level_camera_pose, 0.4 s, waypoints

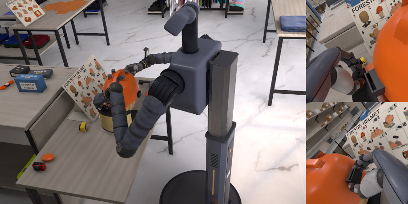R -244 939 1622, -26 18 -95, -97 0 26, 29, tips 14 24 124, 23 68 125, 5 68 125, -10 43 56, -22 42 51. L -366 966 1347, -6 96 26, 95 14 -29, 21, tips 15 -30 123, 24 -66 125, 6 -67 124, -10 -40 64, -21 -39 58. Base. Camera 1163, -5 58 81, 100 9 0
R439735656474518405403500526029t500500500i500500500m500500500r500500500l500500500 L409741587494596526595514471021t500500500i500500500m500500500r500500500l500500500 B500500500

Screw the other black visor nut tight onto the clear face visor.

R439735656474518405403499526014t505543480i497474490m500479491 L409741587494596526594514468003t502488498i499508498m500506499r500500495l500500496
